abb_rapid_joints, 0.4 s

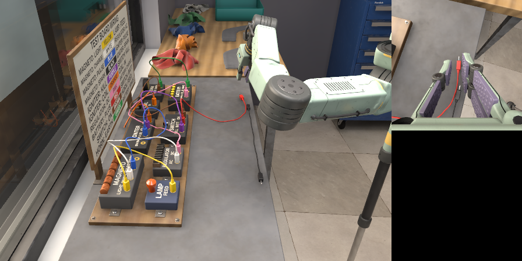R joints -33 95 75 126 89 67 -20, 587 -322 104, 15 -54 -83, -97 -25 -1, 18. Torso joints 606. Base. Camera 697 854 594, 5 -85 -52, -100 -4 -2
MoveAbsJ [-33.2,95.1,75.3,126.0,88.9,66.7,-20.4], vmax, fine, tool0;
g_MoveTo 18.0;
Set_torso [605.7];
Set_base [0.0,0.0,0.0];

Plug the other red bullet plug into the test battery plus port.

MoveAbsJ [-32.2,91.7,81.4,125.8,92.7,64.1,-17.2], vmax, fine, tool0;
